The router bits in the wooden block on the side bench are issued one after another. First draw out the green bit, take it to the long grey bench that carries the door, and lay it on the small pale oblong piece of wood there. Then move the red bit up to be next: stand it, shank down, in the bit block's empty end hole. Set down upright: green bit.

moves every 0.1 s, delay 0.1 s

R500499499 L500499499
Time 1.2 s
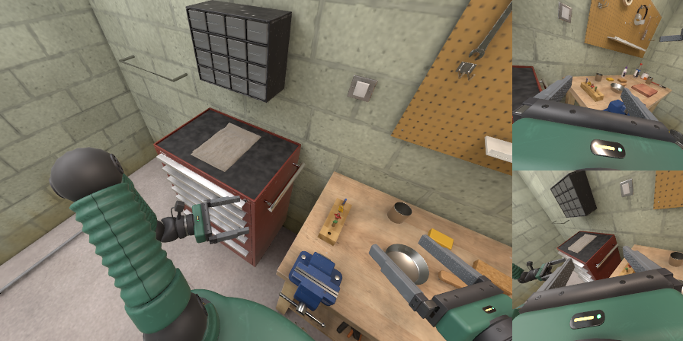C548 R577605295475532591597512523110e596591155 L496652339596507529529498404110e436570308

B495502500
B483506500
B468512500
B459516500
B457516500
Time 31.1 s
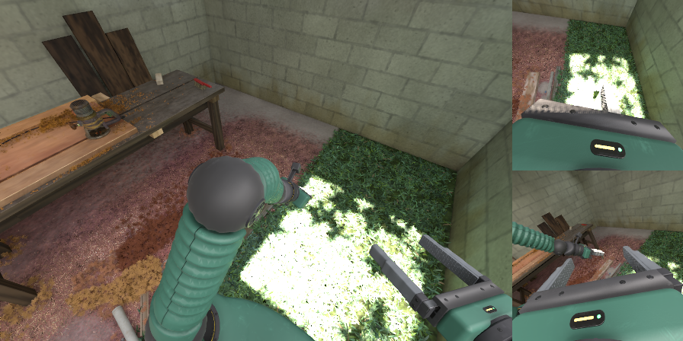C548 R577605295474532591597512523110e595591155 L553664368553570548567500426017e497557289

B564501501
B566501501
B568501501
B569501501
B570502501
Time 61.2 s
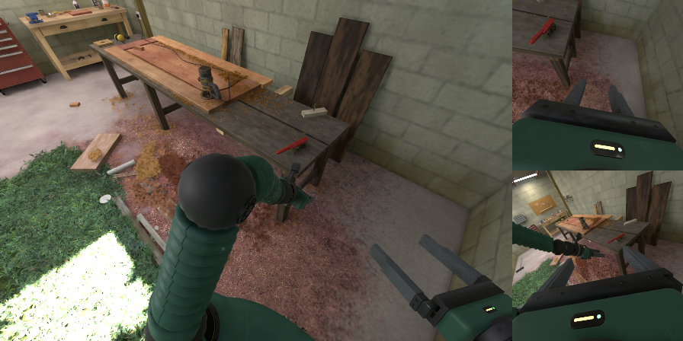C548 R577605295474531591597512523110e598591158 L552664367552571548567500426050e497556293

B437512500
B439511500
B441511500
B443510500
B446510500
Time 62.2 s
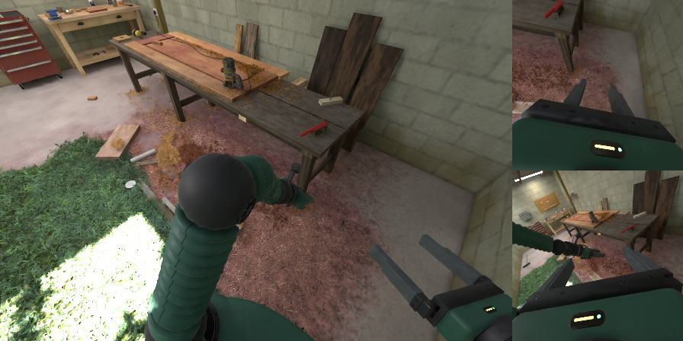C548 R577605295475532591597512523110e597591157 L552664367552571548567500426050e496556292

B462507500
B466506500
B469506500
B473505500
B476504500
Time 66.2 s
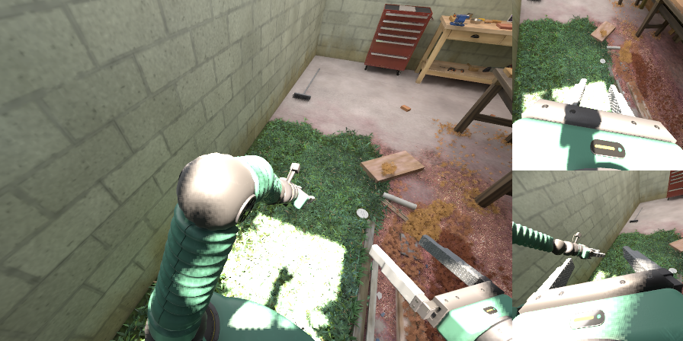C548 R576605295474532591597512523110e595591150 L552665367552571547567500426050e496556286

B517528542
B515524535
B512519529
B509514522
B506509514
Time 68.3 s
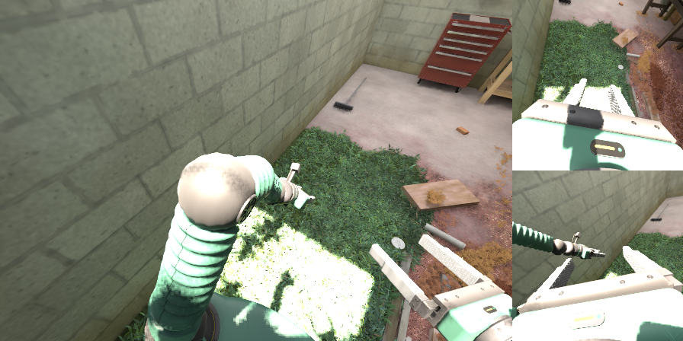C548 R577605295475531591597512523110e595591155 L552664367552571548567500426050e494556290

B520501499
B523501499
B525501500
B529500500
B532500499
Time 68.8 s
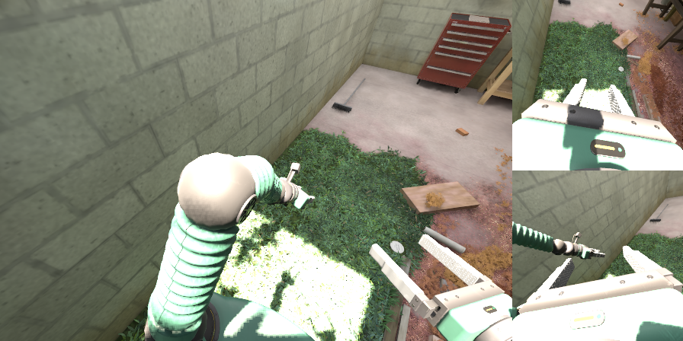C548 R577605295474532591597512523110e595591154 L552664367552571548567500426050e493556289

B535500499
B538501499
B541501499
B544501499
B547501499
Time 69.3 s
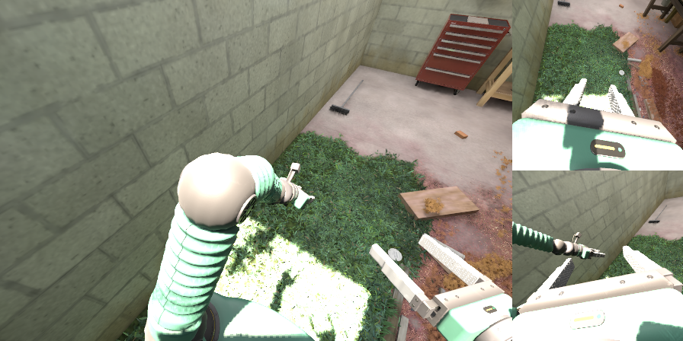C548 R577605295474531591597512523110e594591154 L552664367552571548567500426050e493556288

B550501498
B552501498
B554501499
B557501499
B560501498
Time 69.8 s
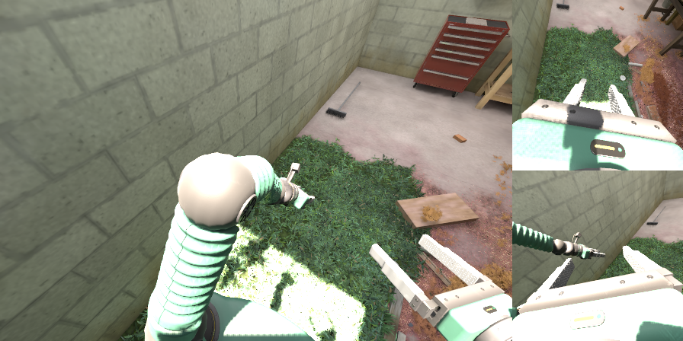C548 R577605295474532591597512523110e594591153 L552664367552571548567500426050e492556287

B561501498
B563501498
B565501498
B567501499
B568502499
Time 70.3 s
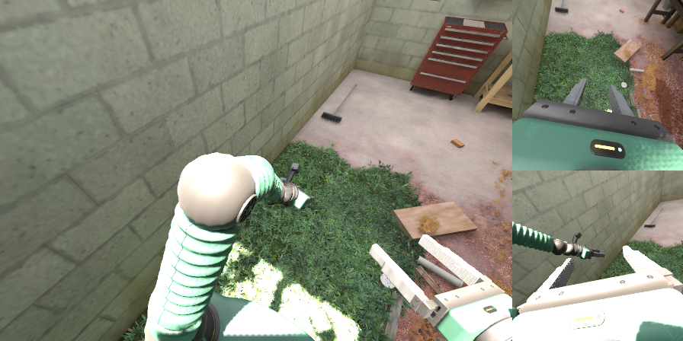C548 R577605295474532591597512523110e594591152 L552664367552571547567500426050e492556287

B570502498
B572501498
B573501498
B573501498
B574501498
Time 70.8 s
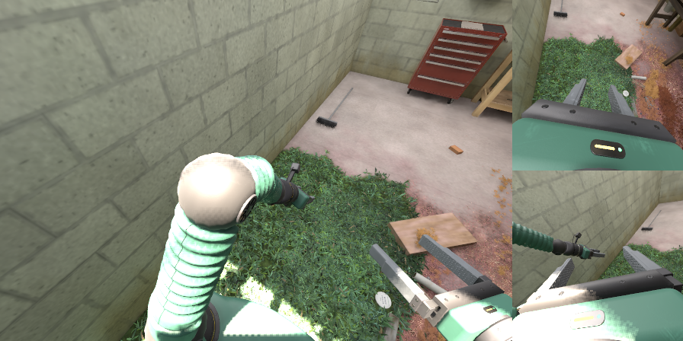C548 R577605295474532591597512523110e593591152 L552665367552571547567500426050e492556286

B575501498
B576502498
B576502498
B576501498
B576501498
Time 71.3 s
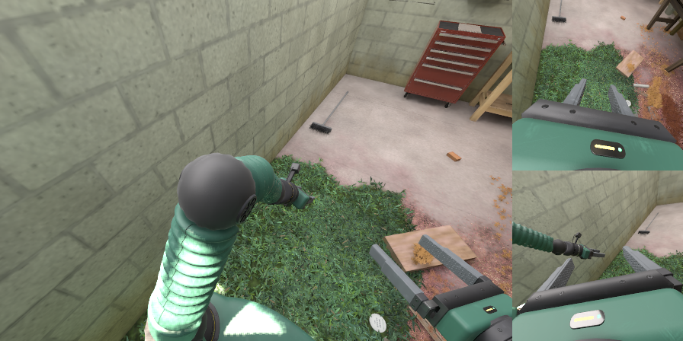C548 R576605295474532591597512523110e593591152 L552664367552571547567500426050e492556286

B577501498
B577502498
B576502498
B575501498
B575501498
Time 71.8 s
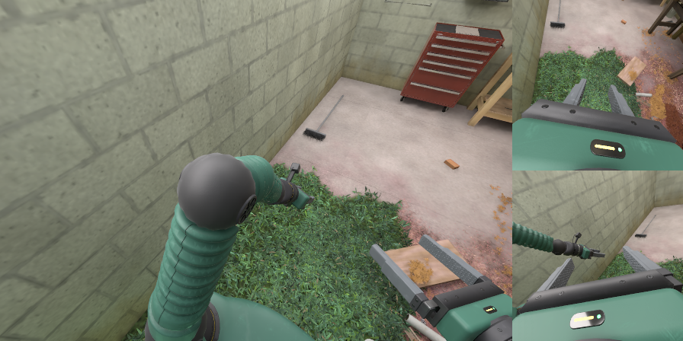C548 R576605295474532591597512523110e593591151 L551665367552571547567500426050e491556286

B574501498
B573502498
B572501498
B570501498
B569501498
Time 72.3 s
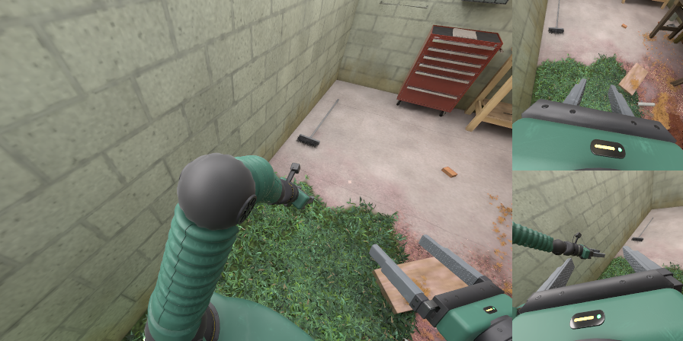C548 R576605295474532591597512523110e593591152 L552665367552571547567500426050e492556286

B568502498
B566501498
B564501499
B562501499
B560501498
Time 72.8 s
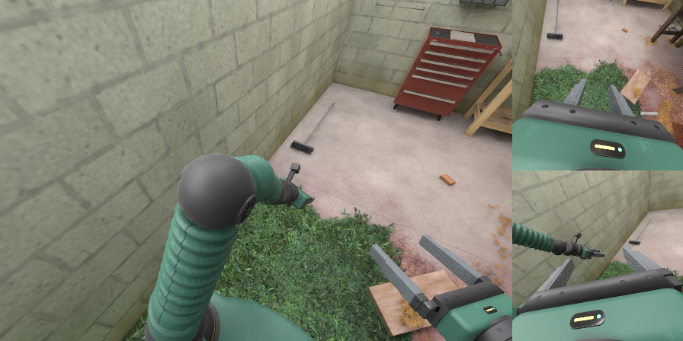C548 R576605295474532591597512523110e593591152 L551665367552571547567500426050e492556286

B558501498
B556501499
B553501499
B551501499
B548501498
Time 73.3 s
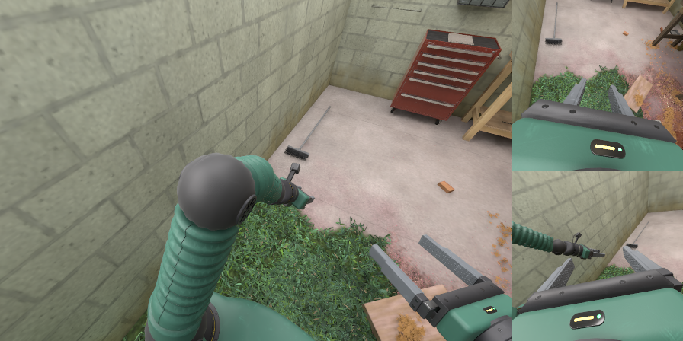C548 R576605295474532591597512523110e594591152 L551665367552571547567500426050e492556287

B545501498
B542501499
B540501499
B537501499
B534501499
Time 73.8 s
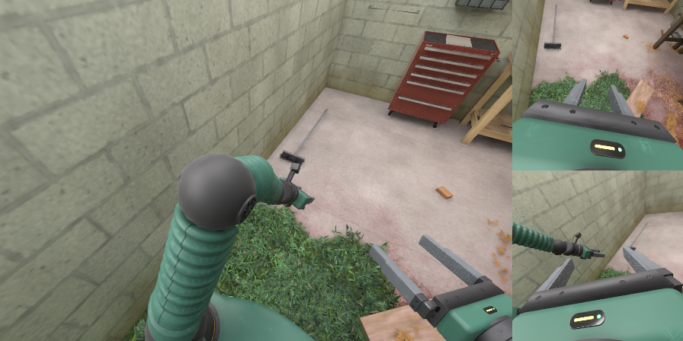C548 R576605295474532591597512523110e594591153 L551664367552571547567500426050e493556287

B530500500
B527500500
B524500499
B521501499
B517501500
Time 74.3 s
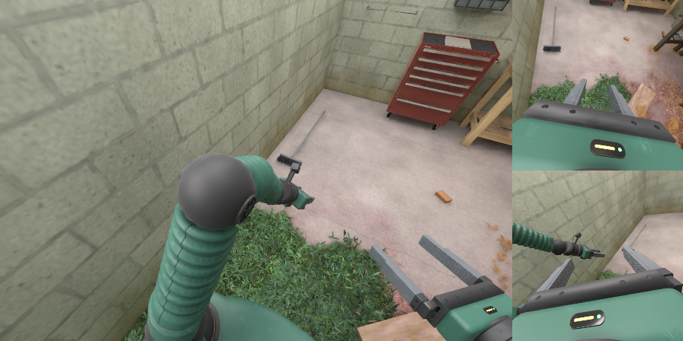C548 R576605295474532591597512523110e594591154 L551665367552571547567500426050e493556288

B514500500
B511500499
B507500499
B503500500
B502500500
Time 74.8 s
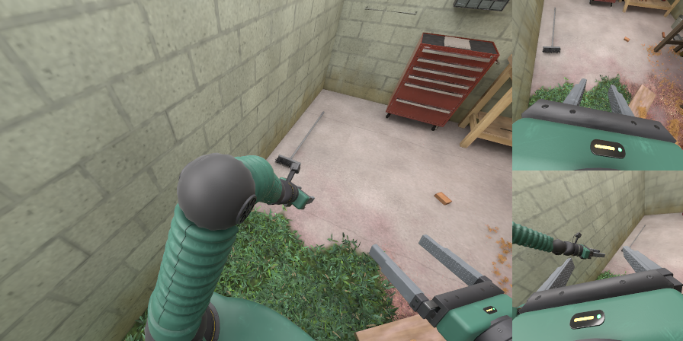C548 R576605295474532591597512523110e595591154 L551665367552571547567500426050e493556289

B503500500
B506500500
B510500500
B513500500
B516500499
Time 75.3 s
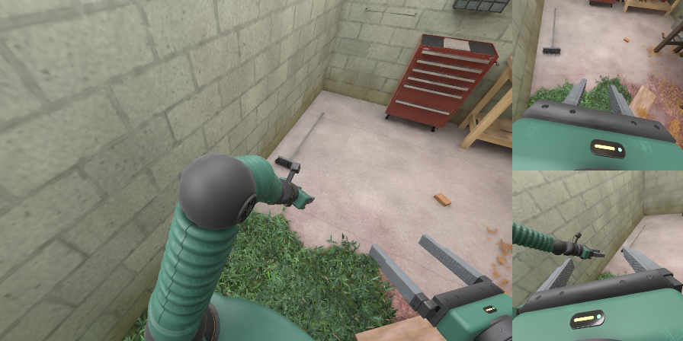C548 R577605295475531591597512523110e595591155 L552664368552571548567500426050e494556290

B520500499
B523500499
B526499499
B529499499
B532500499
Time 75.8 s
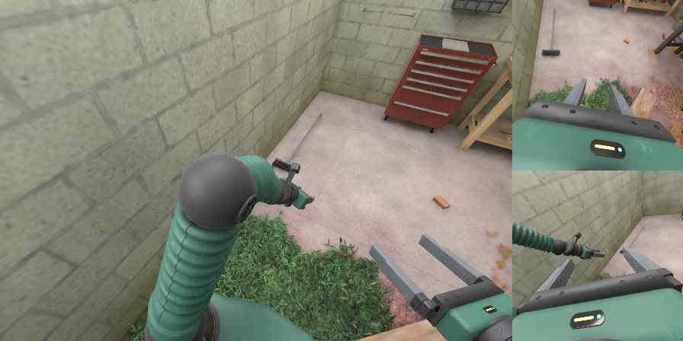C548 R577605295475532591597512523110e595591154 L552664367552571548567500426050e494556289

B535500499
B538499499
B541499499
B544500499
B547500498
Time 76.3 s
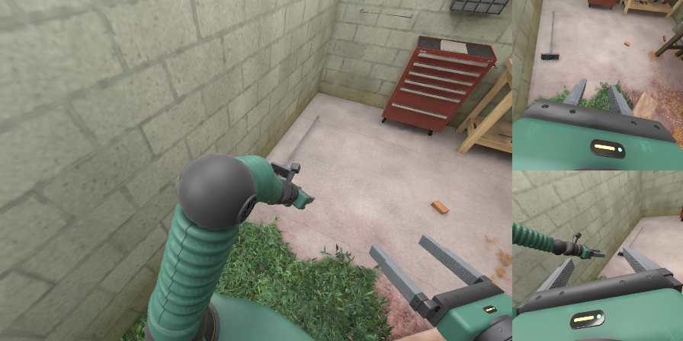C548 R577605295475532591597512523110e594591153 L552664367552571548567500426050e493556288

B549499498
B552499498
B554499498
B556499498
B559499498
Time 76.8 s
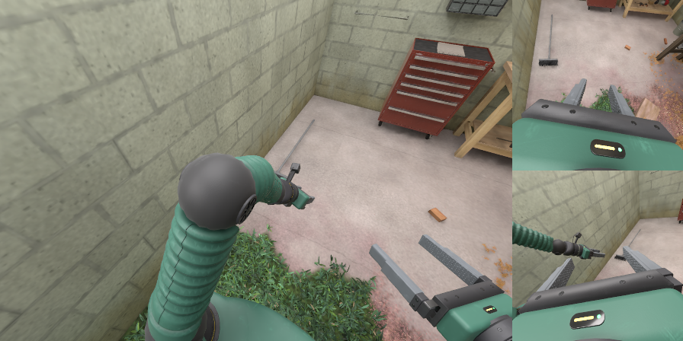C548 R577605295474532591597512523110e594591153 L552664367552571547567500426050e492556287

B561499498
B563499498
B564499498
B566499498
B568499498
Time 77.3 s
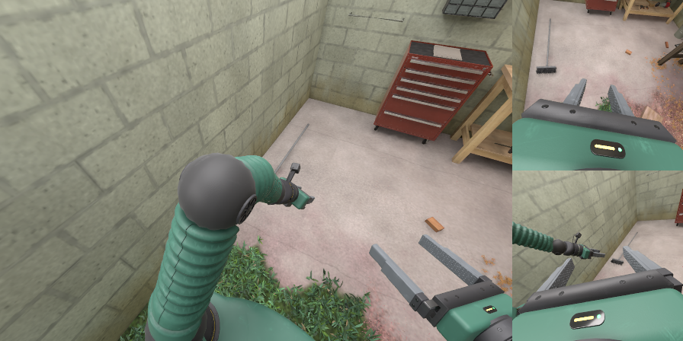C548 R577605295474532591597512523110e593591152 L552664367552571547567500426050e492556287

B570499498
B571499498
B572499497
B573499497
B574499498
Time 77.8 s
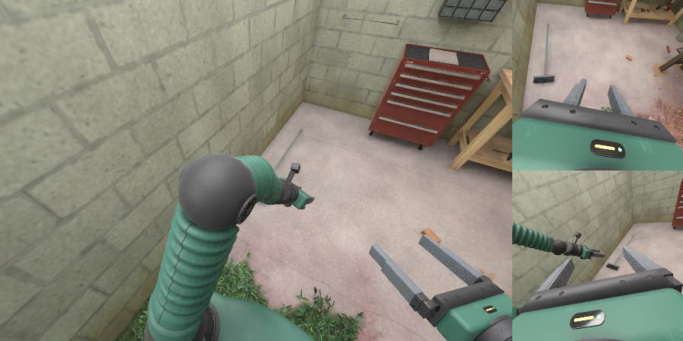C548 R577605295474532591597512523110e593591152 L552665367552571547567500426050e492556286

B574499498
B575499497
B576499497
B577499498
B576498498
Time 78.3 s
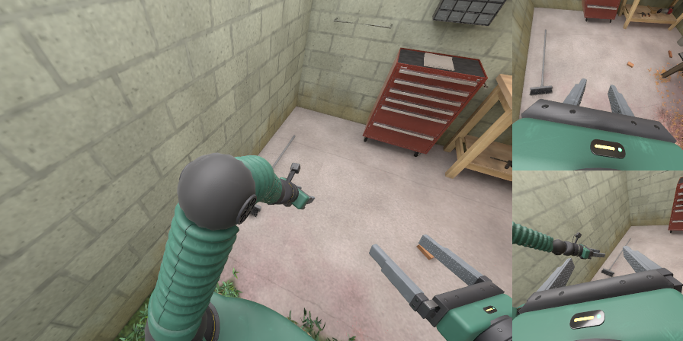C548 R576605295474532591597512523110e593591152 L552664367552571547567500426050e492556286

B576498497
B577499497
B577499497
B576499498
B575499498
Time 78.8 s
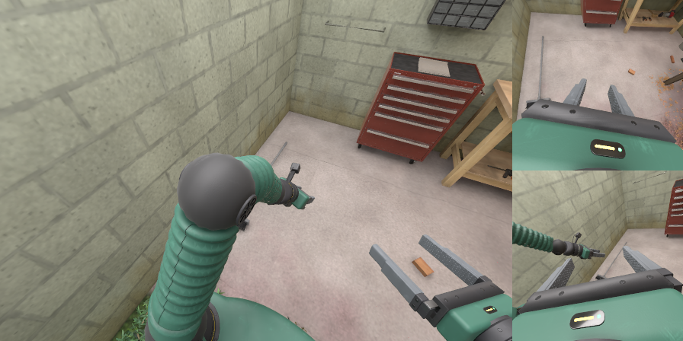C548 R576605295474532591597512523110e593591152 L552664367552571547567500426050e491556286

B574499498
B574499497
B573499497
B572499498
B570499498
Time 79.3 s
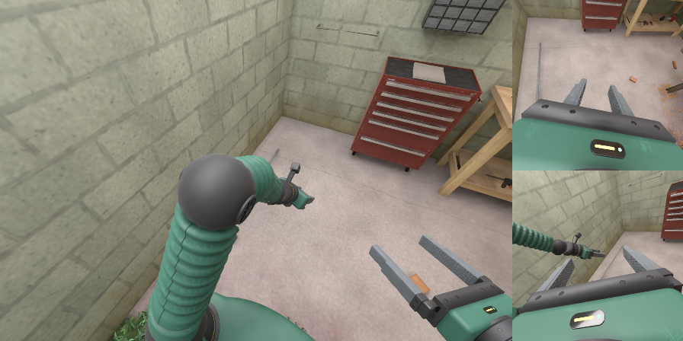C548 R576605295474532591597512523110e593591152 L551664367552571547567500426050e492556286

B569499498
B568499498
B566499497
B564499497
B562499498
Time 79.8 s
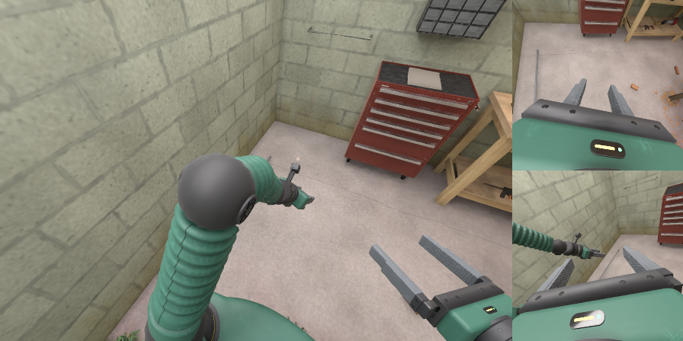C548 R576605295474532591597512523110e593591152 L551665367552571547567500426050e492556286

B561499498
B559499498
B556499498
B553499499
B551499499
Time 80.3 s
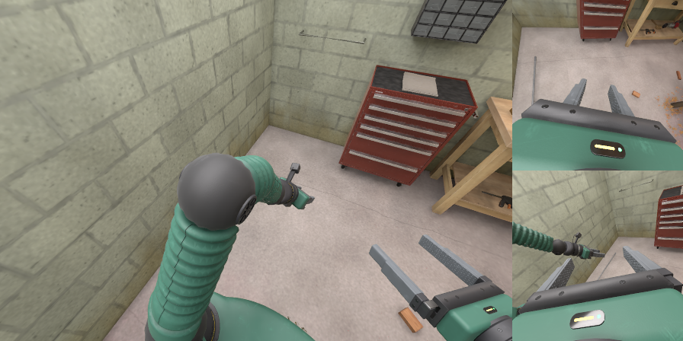C548 R576605295474532591597512523110e593591152 L551665367552571547567500426050e492556287

B549499498
B547499498
B544500499
B540500499
B537499498
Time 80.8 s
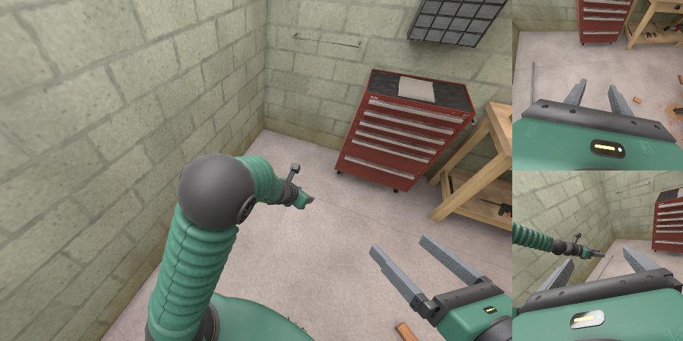C548 R576605295474532591597512523110e594591153 L551665367552571547567500426050e492556287

B535499498
B532500499
B529500500
B526499499
B522499499
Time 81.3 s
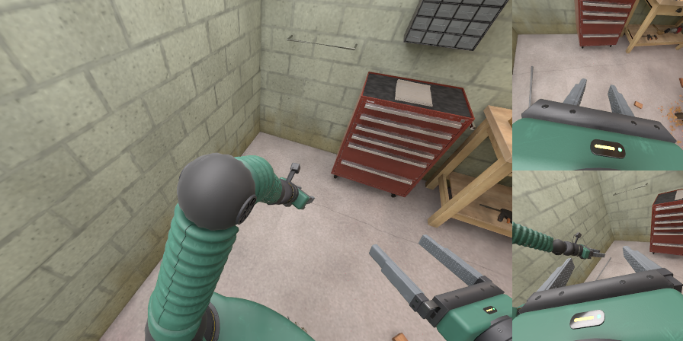C548 R576605295474532591597512523110e594591153 L551665367552571547567500426050e493556288

B519500499
B516500500
B513500500
B509500500
B506500500
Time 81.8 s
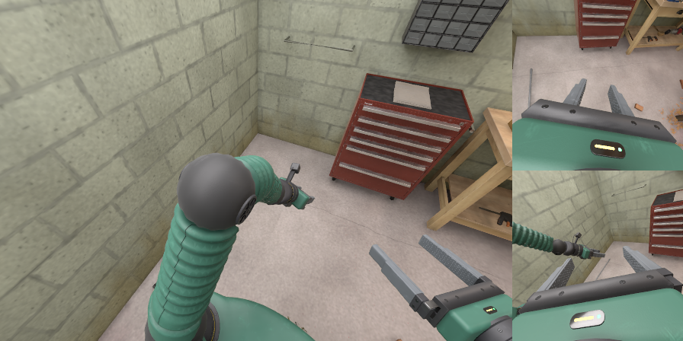C548 R576605295474532591597512523110e595591154 L551665367552571547567500426050e493556289

hold
hold
hold
B501500500
B503499500
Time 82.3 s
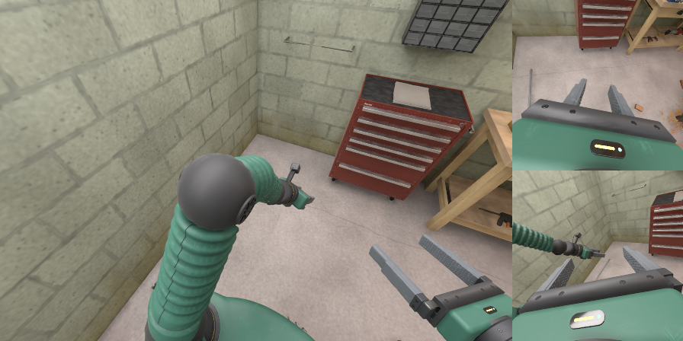C548 R576605295474531591597512523110e595591155 L552664367552571548567500426050e494556290

B506499499
B510498499
B514497499
B518495498
B522495498
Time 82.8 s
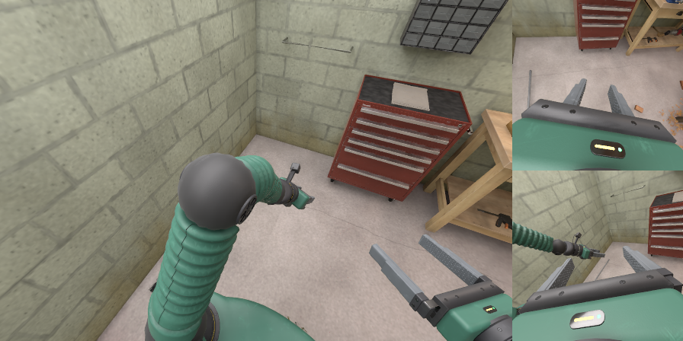C548 R577605295475532591597512523110e595591155 L552664367552571548567500426050e494556289

B526494498
B529493497
B533492497
B536492497
B539491496
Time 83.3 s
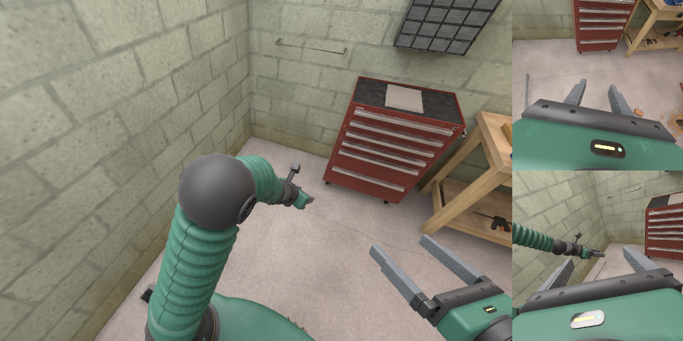C548 R577605295475532591597512523110e594591154 L552664367552571548567500426050e493556289

B542490496
B546490496
B549489495
B551488495
B554488495
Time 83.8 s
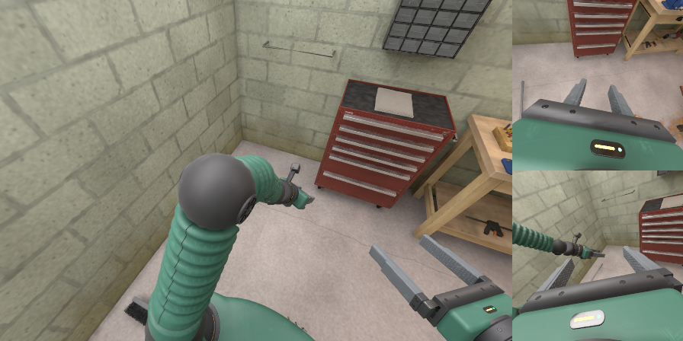C548 R577605295475532591597512523110e594591153 L552664367552571547567500426050e492556288

B557487494
B559486494
B561486494
B563486494
B565485494
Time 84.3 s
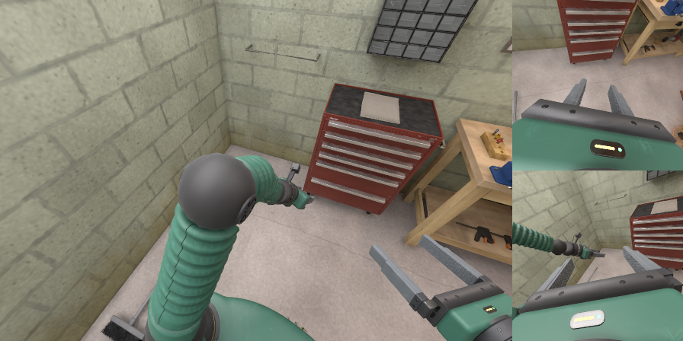C548 R577605295474532591597512523110e593591153 L552664367552571547567500426050e492556287

B567484494
B569484494
B570484493
B571483493
B572483493
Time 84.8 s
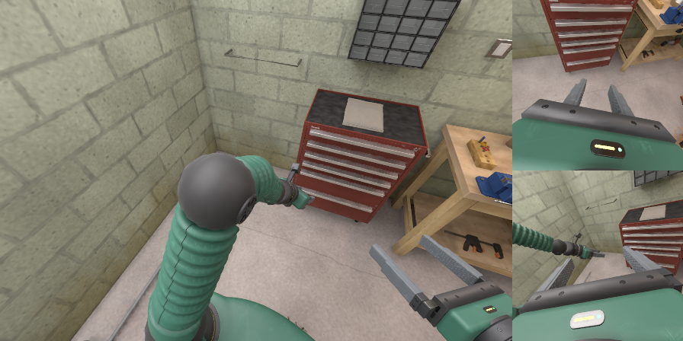C548 R577605295474532591597512523110e593591152 L552665367552571547567500426050e491556287

B573483493
B573483493
B573483493
B574483493
B574483493
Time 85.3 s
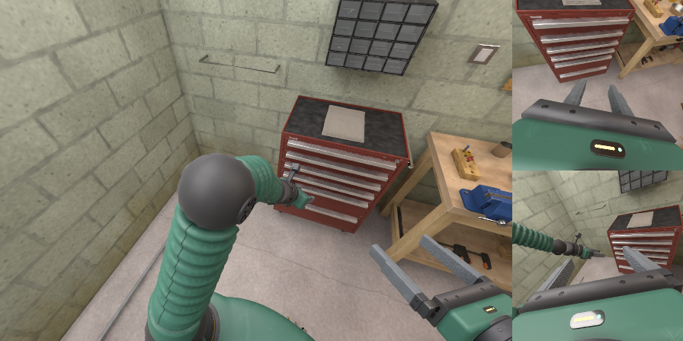C548 R576605295474532591597512523110e593591152 L552664367552571547567500426050e491556287

B574483493
B573483493
B573483493
B572483493
B571483493
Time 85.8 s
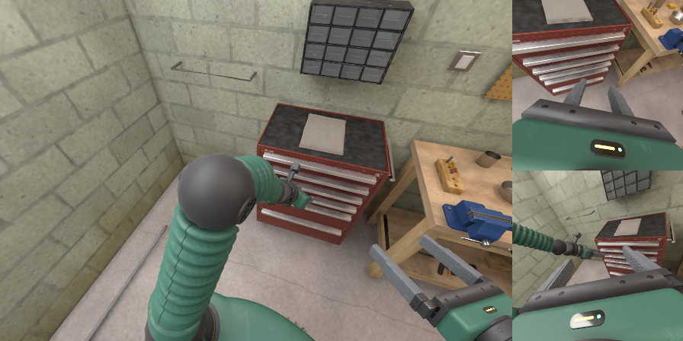C548 R576605295474532591597512523110e593591152 L552664367552571547567500426050e491556286

B569484494
B568484494
B567484494
B565485494
B562486494
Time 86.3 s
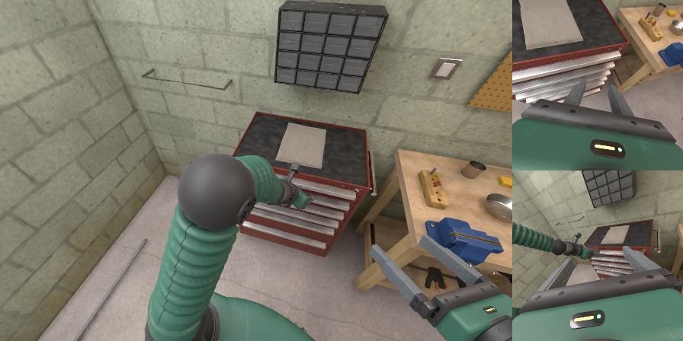C548 R576605295474532591597512523110e595591155 L552664367552571547567500426050e494556289

B560486494
B559486494
B557487494
B553488495
B550488495
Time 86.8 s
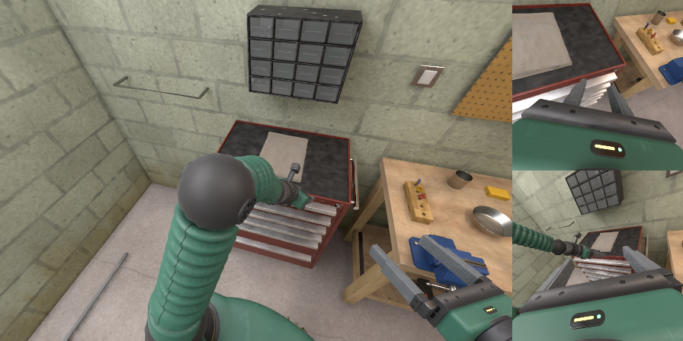C548 R576605295474532591597512523110e593591153 L551665367552571547567500426050e491556287

B548489496
B545490496
B542491496
B539491496
B535492497
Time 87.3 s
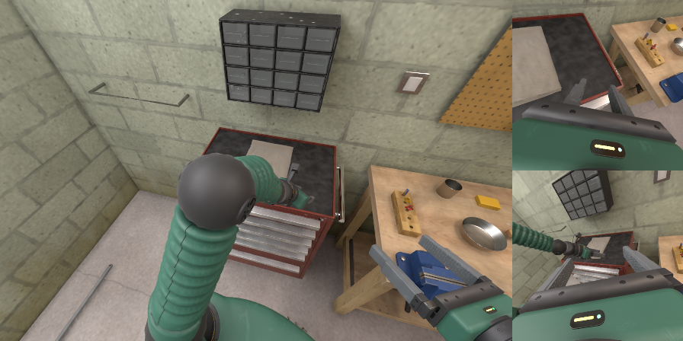C548 R576605295474532591597512523110e593591153 L551665367552571547567500426050e492556288

B531492497
B528493497
B525494497
B521496498
B517496499
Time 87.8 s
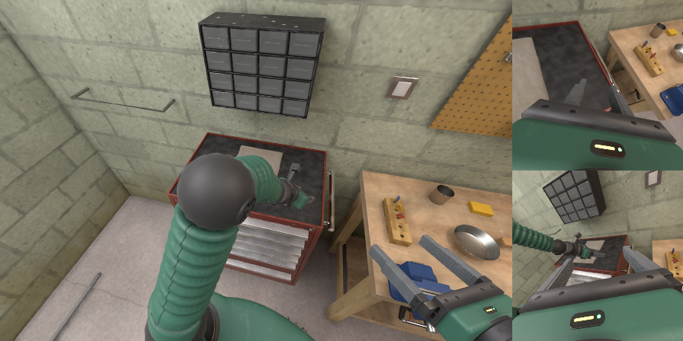C548 R576605295474532591597512523110e594591154 L551664367552571547567500426050e492556289

B513497499
B510498499
B506499499
hold
hold
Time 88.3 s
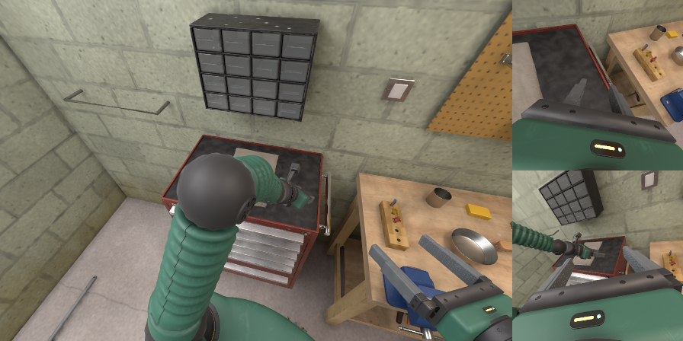C548 R576605295474532591597512523110e595591155 L551665367552571547567500426050e493556289

R498499499500500500460
R502503502499501500460
R508509507498502499460e497487506
R516519514497504499460e496477513
R524527520496506499469
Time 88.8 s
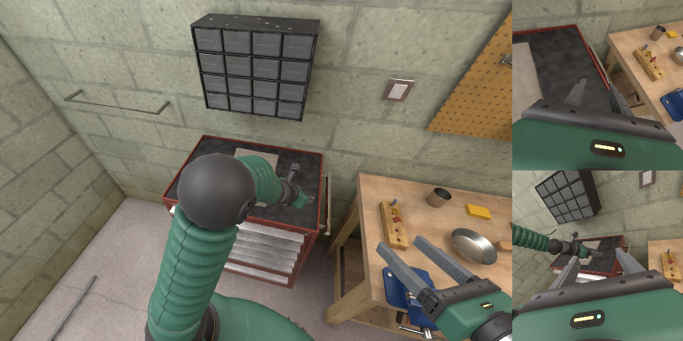C548 R579608297476533591597512521073e595589156 L552664367552571548567500426050e494556290

R529533523495508499500
R532537525494509499500
R533538526494509498500
R533539526494509498500
R534538525493510498500
